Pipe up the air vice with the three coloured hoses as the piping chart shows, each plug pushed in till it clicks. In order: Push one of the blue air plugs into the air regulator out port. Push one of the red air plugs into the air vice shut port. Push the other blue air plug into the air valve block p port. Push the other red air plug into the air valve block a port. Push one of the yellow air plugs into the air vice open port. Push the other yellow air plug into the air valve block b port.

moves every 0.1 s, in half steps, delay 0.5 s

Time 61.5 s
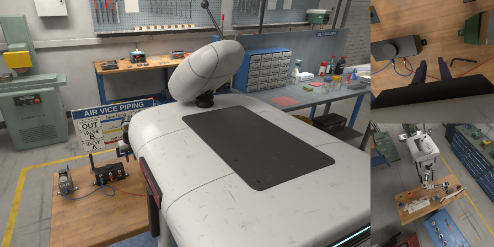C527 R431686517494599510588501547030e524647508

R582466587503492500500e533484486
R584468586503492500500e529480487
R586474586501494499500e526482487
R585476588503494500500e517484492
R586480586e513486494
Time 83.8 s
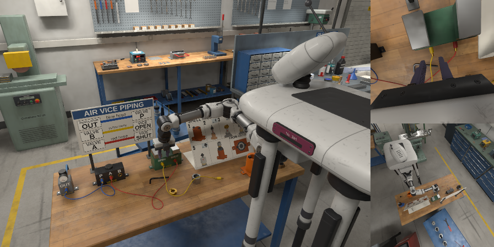C527 R469690525492598518592500540033e558625543

B500501500
R503500500
R504500502 B500502500
R506500503 B500503500
R507500505 B500504500
R508500503 B500505500
R510500505 B500506500
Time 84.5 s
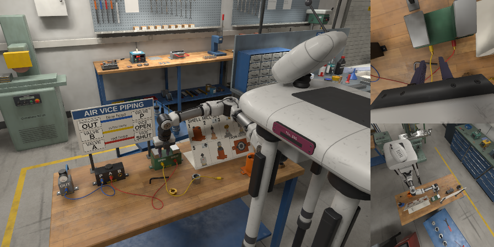C527 R469689525492598518592500540033e558625543

R514500506 B500507500
R514500506 B500508500
R514500506 B500508500
R517500506 B500509500
R519500509 B500510500
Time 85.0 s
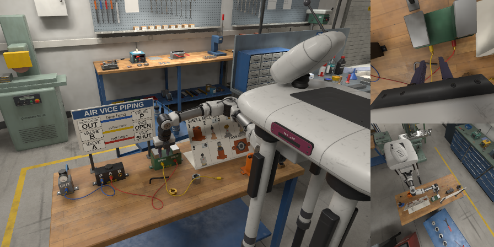C527 R469689525492598518592500540033e558625543

R519500509 B500511500
R521500508 B499511500
R522500510e522494504 B499512500
R525500510e525492504 B500513500
R525500510 B500513500
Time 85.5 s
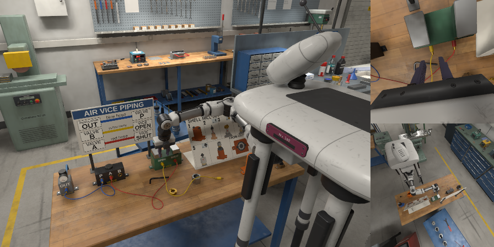C527 R469689525492598518592500540033e558625542

R525500513 B500514501
R528500513 B500515501
R528500513 B500515500
R528500513 B500515500
R531500513 B500516500
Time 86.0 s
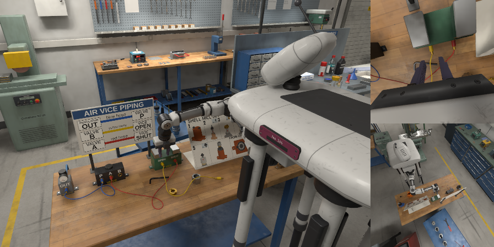C527 R469689525492598518592500540033e559624541

R531500513e534494502 B500516500
R529500514e537494502 B499517500
R532500514e533496500 B499517500
R532500514e535496500 B500517500
R532500514 B500517500
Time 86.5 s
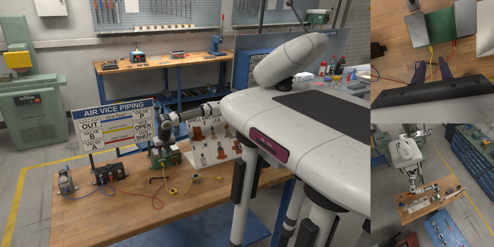C527 R469689525492598518592500540033e560624539

R532500514 B500517500
R532500514 B500518500
R533500516 B500518500
R532502514 B500518500
R532500514 B500517500
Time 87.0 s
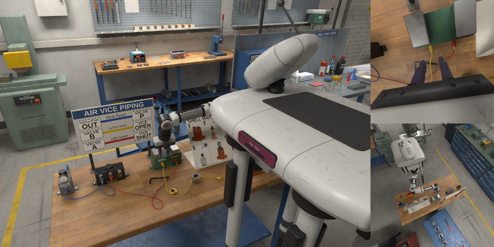C527 R469689525492598518592500540033e561623535

R533498516 B500517500
R533500513e538498495 B499517500
R531500513e534494493 B499518501
R532500514e531498493 B500518501
R532500514e534502493 B500517500
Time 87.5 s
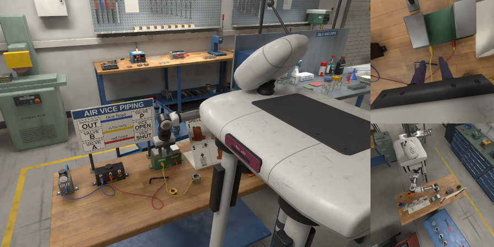C527 R469689525492598518592500540033e561624531

R529500514e531500493 B500516500
R531500513e533500492 B500516500
R529500511e530500492 B500515500
R528500513e529496490 B500515500
R528500513 B500515500
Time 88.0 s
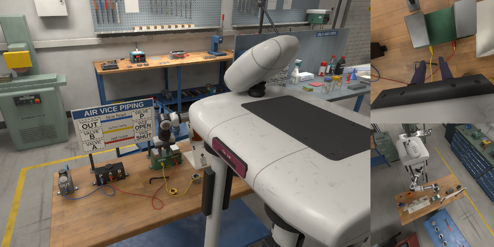C527 R469689525492598518592500540033e562624526

R526500511 B499514500
R524500511 B499514500
R524500511 B500513500
R524500511 B500512500
R522502510 B500511500
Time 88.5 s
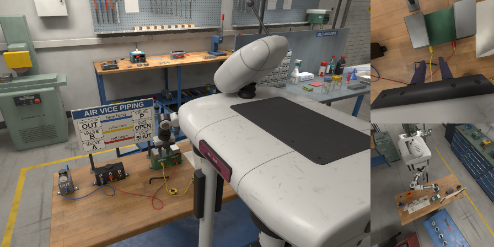C527 R469689525492598518592500540033e563623520

R521500508 B500511500
R518500508 B500511500
R517500509 B500510500
R517500506 B500509500
R515500505 B500508500
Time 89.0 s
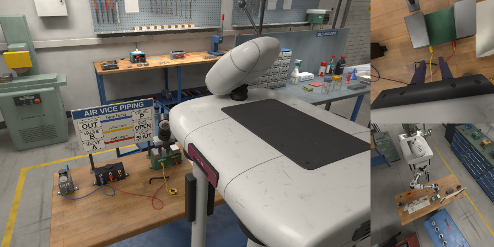C527 R469689525492598518592500540033e563624515

R513500505 B500507500
R510500505e509494495 B500506500
R510500505 B500505500
R510500505 B500504500
R508500503 B500503500
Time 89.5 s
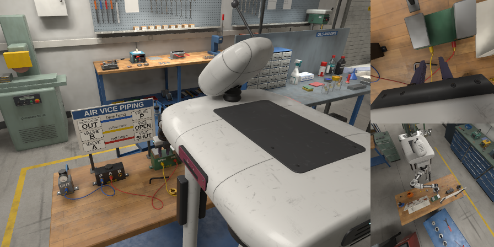C527 R469689525492598518592500540033e563625511

B500503500
R503500500
R501500501
hold
hold
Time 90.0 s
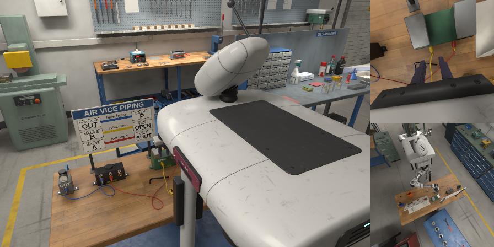C527 R469689525492598518592500540033e563624509

hold
R526506496500518500500
R556512490499538499500
R580518484497554500500
R590520480497564500500e560498459
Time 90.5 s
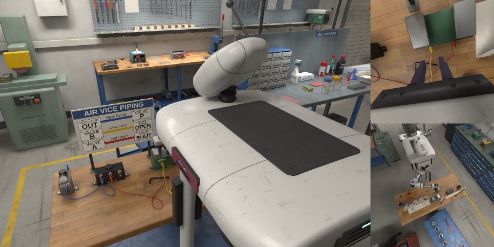C527 R469689525492598518592500540033e563624508

R594522479497568500500e565496452
R596522481497568500500e562502449
R596522481497568500500e565502444
R594522479499568501500e561504439
R596522478497568503500e561506431
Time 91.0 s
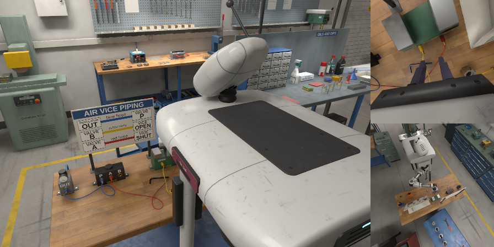C527 R484692523499598518600500504033e573624502

R596522478496568501500e557506429
R594520479497566500500
R593520478499566501500
R592520479499566501500
R587520480499564501500e539504421
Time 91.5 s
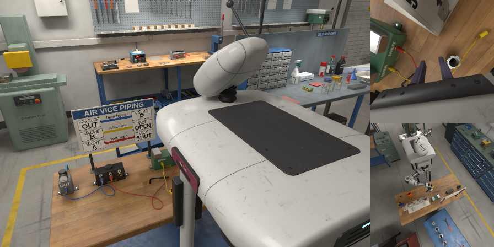C527 R507698518508599514586501450033e591625486

R574528484499554501500
R557534486499542501500
R534538490500526500500
R516534497500512500500
R506520500
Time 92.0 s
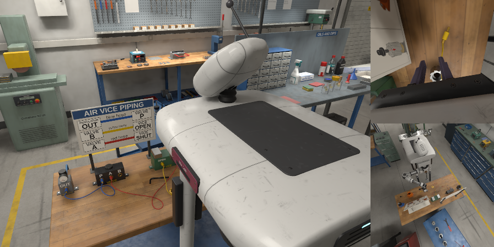C527 R533703512512599506541500409033e604628465

hold
R500500500
hold
hold
R500508497500514500500
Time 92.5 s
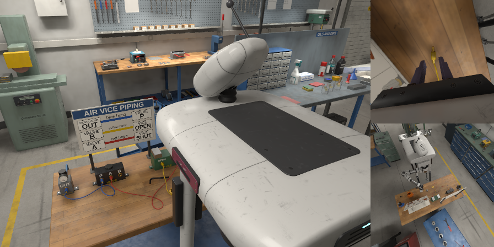C527 R543712510512599501514500401033e607633458

R503518494500526500500
R502528496500522500500
R501532499500514500500
R500524500e500512506
R501514499e499504501
R501508499e500500500
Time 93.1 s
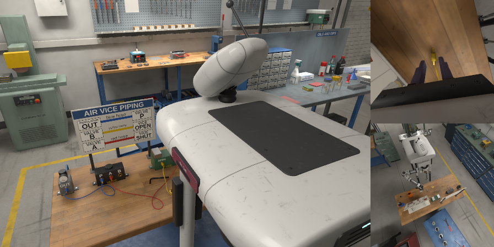C527 R544713510512599501508500400033e607634458

R499506499500500500500
R499506499500500500468
hold
hold
hold
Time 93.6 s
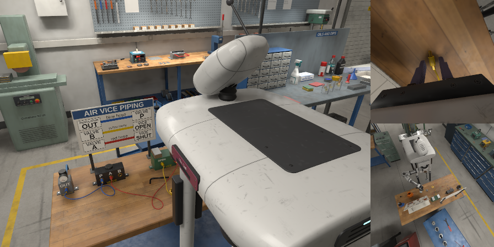C527 R544719509512599500499500400032e607637459

hold
hold
hold
hold
hold
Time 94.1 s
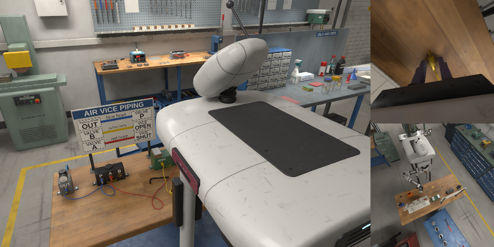C527 R544719509512599500499500400017e607637459

hold
R500474503
R499438501
R496404498e499444490
R489386497500498500500e495436494
R479378495500496500500e492434497
R469380493499494501500e489440502
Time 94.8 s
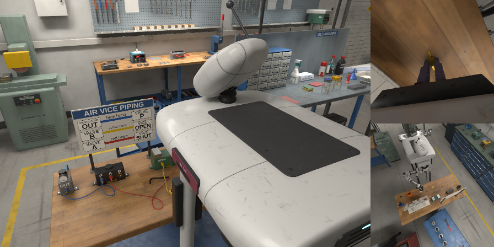C527 R544717509512599500498500400013e607636458

R454384488499490501500e484444515
R437394484499488501500e477448531
R417418480500484503500e469456549
R402444475498480504500e459462567
R387474470498476504500e448470585
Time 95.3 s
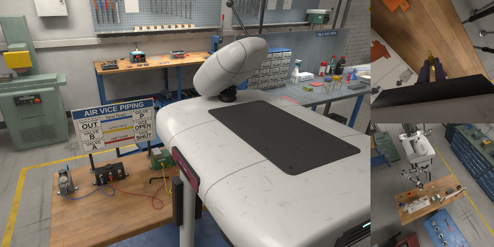C527 R540688508512599501501500400013e606620457

R378500470498472504500e434478600
R375522470498470504500e423488608
R377534471498470504500e413496609
R378542473498466504500e400504607
R379544477498460504500e393510600
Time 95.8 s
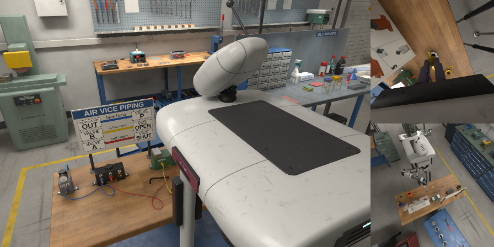C527 R517669502510600502517500402013e596609471

R383548484498450504500e387522589
R387550492498440504500e384534578
R390550498500434503500e384536565
R391548502503430500500e384532554
R391546505503428500500e382536542
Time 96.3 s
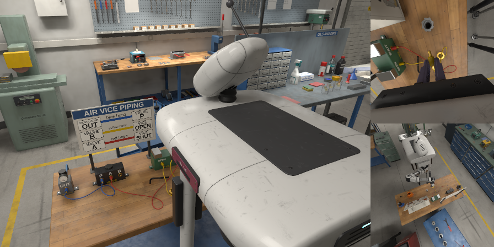C527 R485677494506600503546500411013e570608499

R388544505503428500500e384538533
R387544503504428499500e387538524
R385542504506428500500e388534513
R382540510504428502500e394534505
R385540516504430502500e401534498
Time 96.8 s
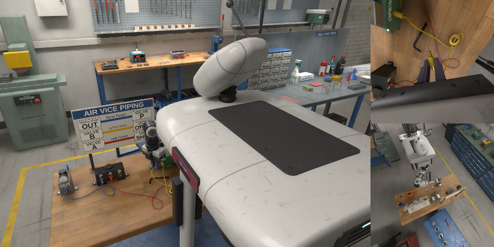C527 R456690493503600506588500453013e539616515

R397542521504440502500e417534495
R417542521506452503500
R447542516504470502500
R476538509501486501500
R491524505501494501500
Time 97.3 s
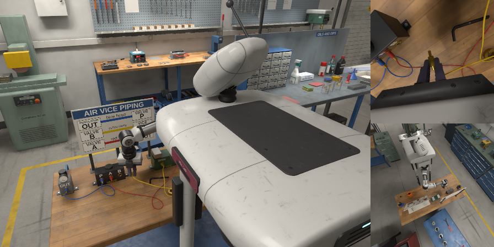C527 R425700495499600509599499517013e509625518

hold
hold
hold
hold
R502502509
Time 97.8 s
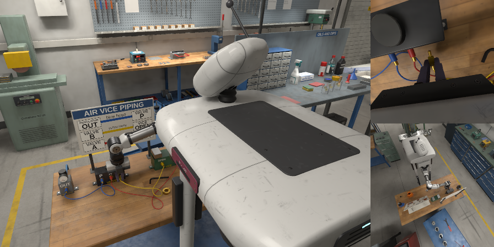C527 R413710498495599511592500540013e499632516

R503502516
R502502517
R498502515
R495502513
R495502513
R495500513
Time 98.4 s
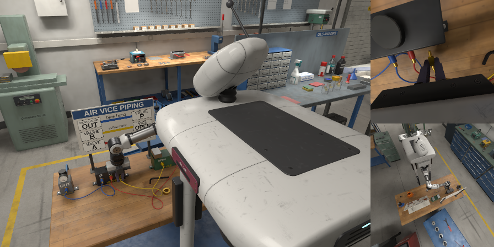C527 R413710500495599511591500540013e500632517

R494500517e496492498
Re496492498
hold
hold
R494500511
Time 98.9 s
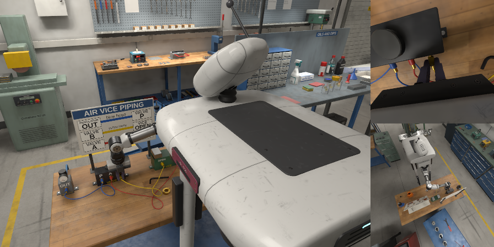C527 R412710503496599511592500540013e500633517

R492500518
R490502522
R487502525
hold
R491502519
hold
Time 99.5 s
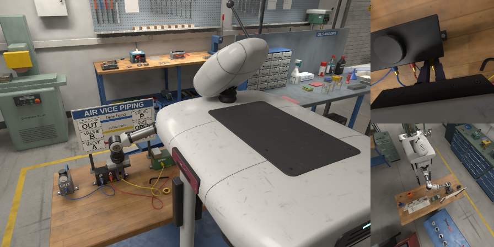C527 R412710504496599510591500540013e500633516

hold
R495502507
R499502499506500503514
R500500497
R500500497501500501500
hold
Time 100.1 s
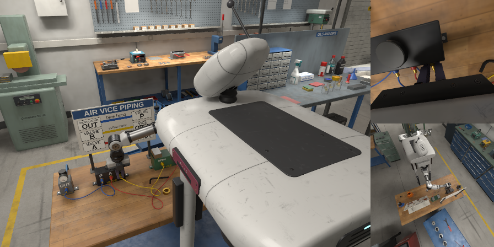C527 R411710505497600509591499541013e499633516

hold
hold
R505468493500500500511
R509432483500500500523e513460499
R517412468500498500500e517446498
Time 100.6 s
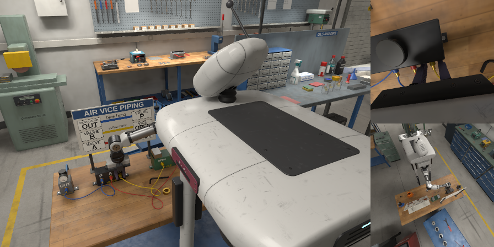C527 R411710505495599511592500540027e500633517

R522408456499498499505e519446497
R519406458e513450494
R510406469e508450490
R504420480500502500500e505458490
R502440487e505470493
R502470493
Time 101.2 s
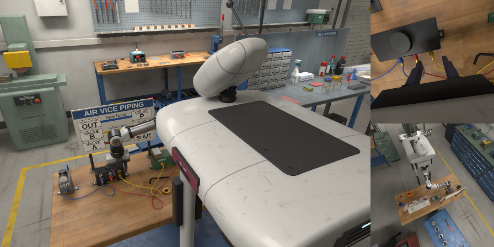C527 R414696500495599511591500541055e503623516

R500490497
R500500500
hold
hold
hold
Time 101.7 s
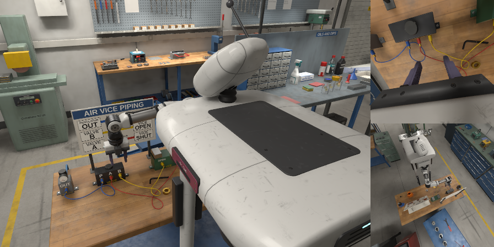C527 R416676493495599511591500540055e505614514

hold
hold
hold
hold
hold
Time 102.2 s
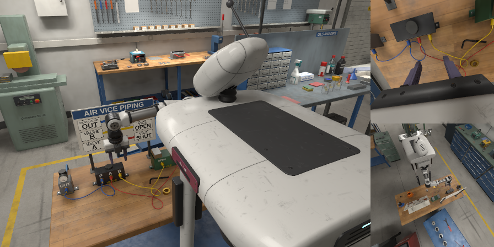C527 R416675493495599511591500540055e505614514

hold
hold
hold
hold
hold
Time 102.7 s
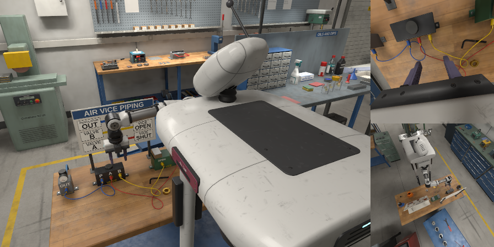C527 R416675493495599511591500540055e505614514

done
